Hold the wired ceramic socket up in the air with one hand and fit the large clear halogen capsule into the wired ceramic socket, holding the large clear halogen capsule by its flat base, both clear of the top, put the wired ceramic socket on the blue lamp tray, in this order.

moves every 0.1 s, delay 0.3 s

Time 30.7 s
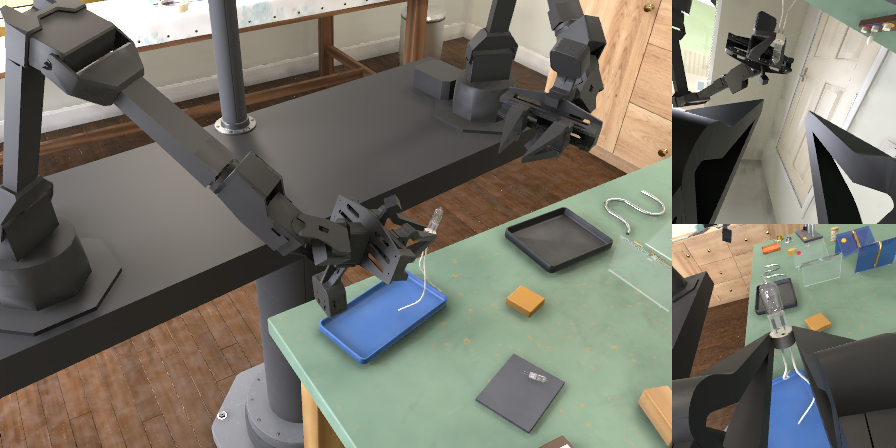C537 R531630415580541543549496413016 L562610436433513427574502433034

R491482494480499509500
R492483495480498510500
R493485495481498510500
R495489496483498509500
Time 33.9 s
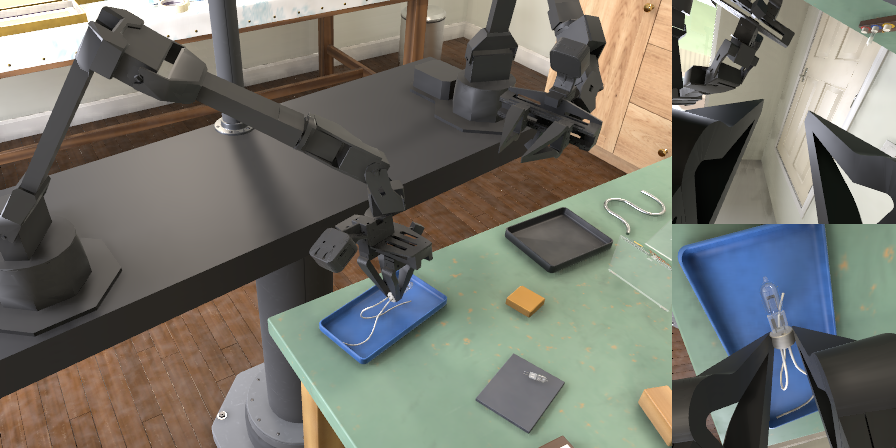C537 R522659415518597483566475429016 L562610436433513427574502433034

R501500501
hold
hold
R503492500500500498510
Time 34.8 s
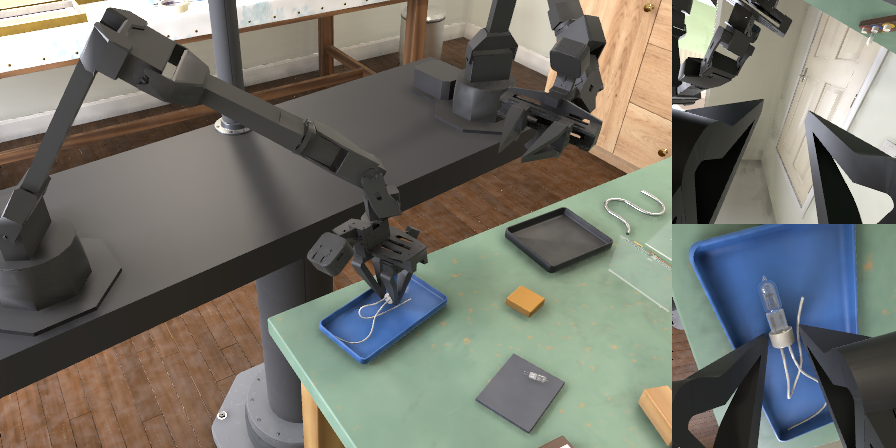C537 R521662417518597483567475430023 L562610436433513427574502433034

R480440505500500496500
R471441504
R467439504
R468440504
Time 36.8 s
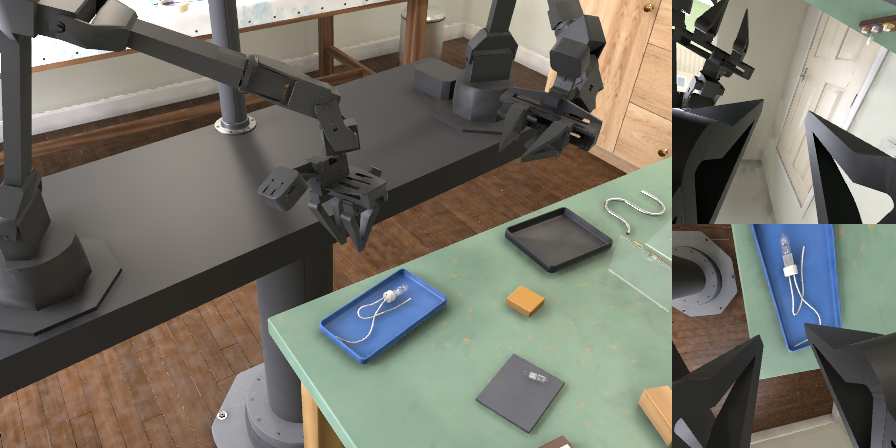C537 R506637418518597483566475429034 L562610436433513427574502433034

hold
hold
hold
hold
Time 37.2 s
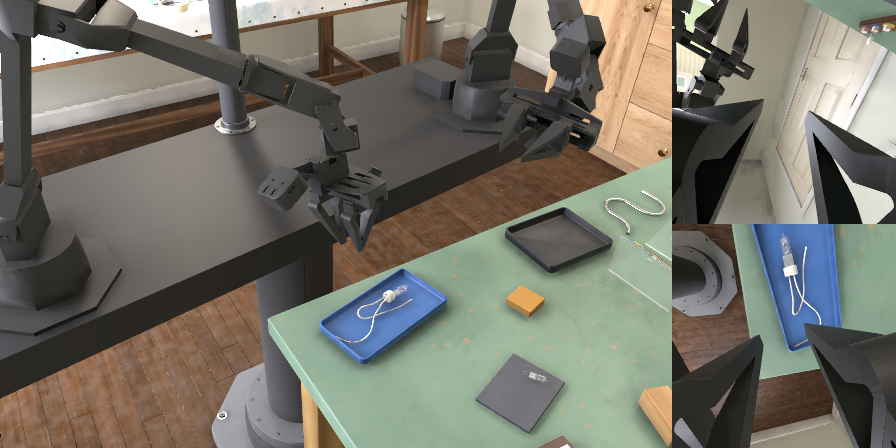C537 R506637418518597483566475429034 L562610436433513427574502433034

hold
hold
hold
hold
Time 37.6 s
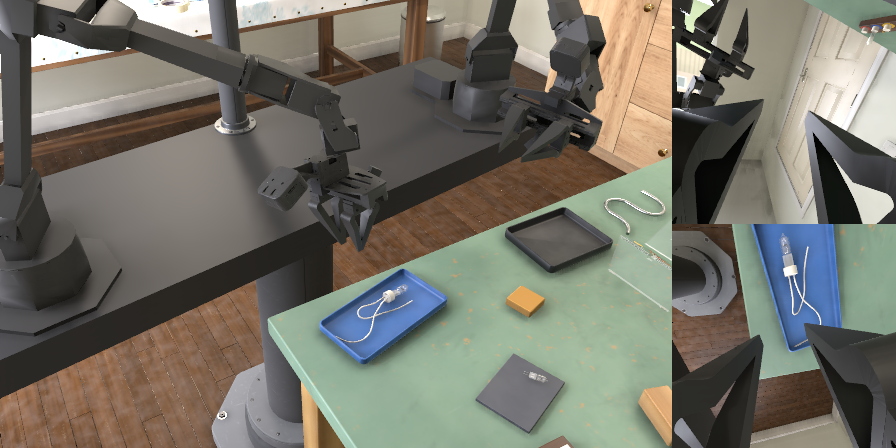C537 R506637418518597483566475429034 L562610436433513427574502433034

hold
hold
hold
hold
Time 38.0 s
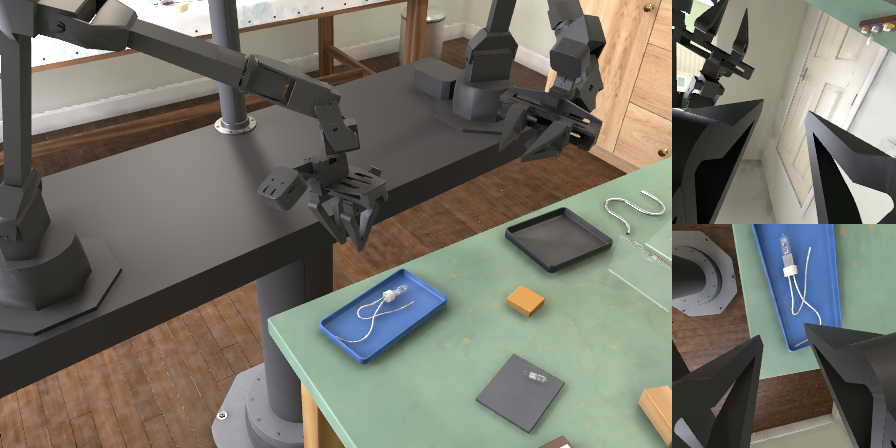C537 R506637418518597483566475429034 L562610436433513427574502433034

hold
hold
hold
hold
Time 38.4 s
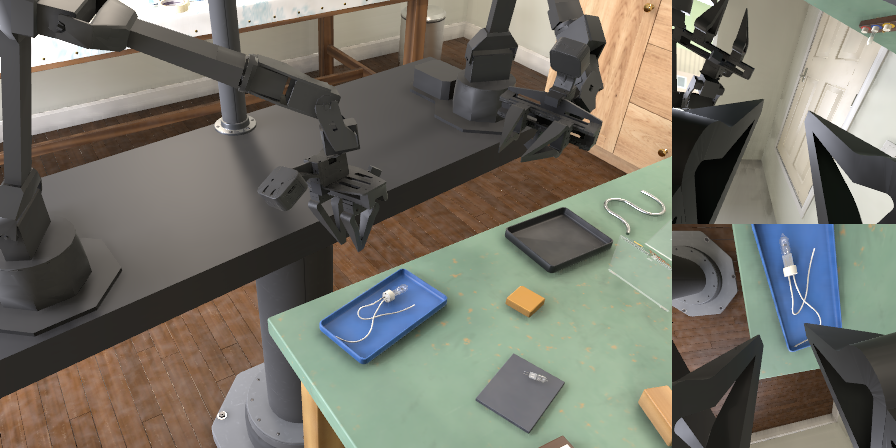C537 R506637418518597483566475430034 L562610436433513427574502433034

hold
hold
hold
hold
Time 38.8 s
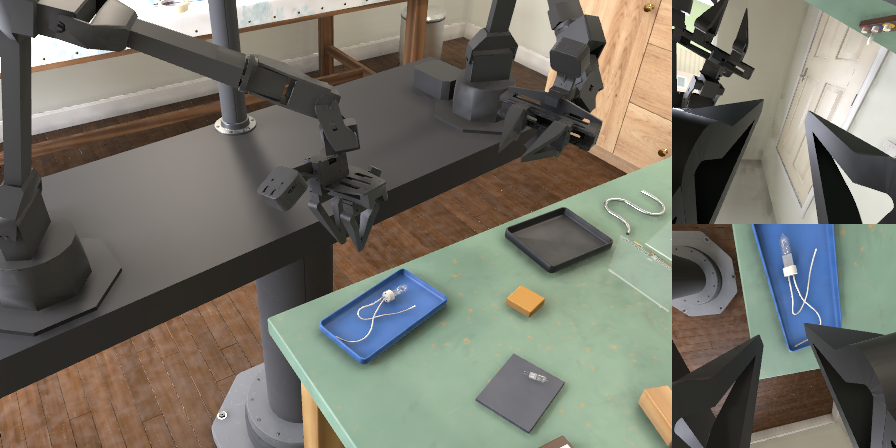C537 R506637418518597483566475430034 L562610436433513427574502433034

done
